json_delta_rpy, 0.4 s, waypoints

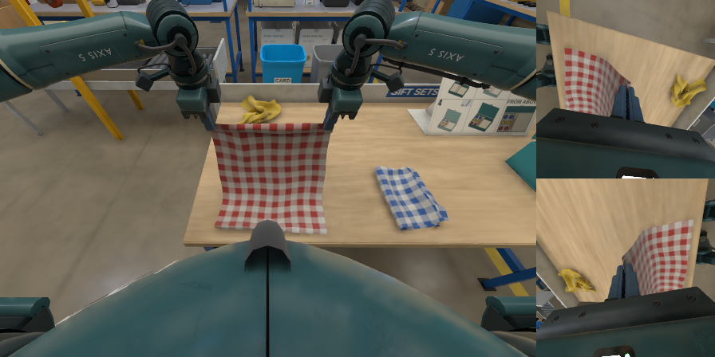R 513 -148 246, 21 2 -98, -98 1 -21, 2. L 515 143 245, 20 -1 -98, 98 0 20, 2. Base. Head 0 52. Camera 105 0 544, 62 0 -78, 0 -100 0

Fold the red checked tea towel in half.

{"right": {"position": {"x": 35.3, "y": -0.1, "z": -33.7}, "rotation": {"roll": 0.0, "pitch": 0.5, "yaw": 0.0}, "grip": 0.00}, "left": {"position": {"x": 34.2, "y": -1.0, "z": -34.0}, "rotation": {"roll": 0.0, "pitch": 0.4, "yaw": 0.0}, "grip": 0.00}, "base": {"forward": 0.0, "left": -0.1, "turn_left": 0.0}, "head": {"pan": -0.2, "tilt": 0.0}}
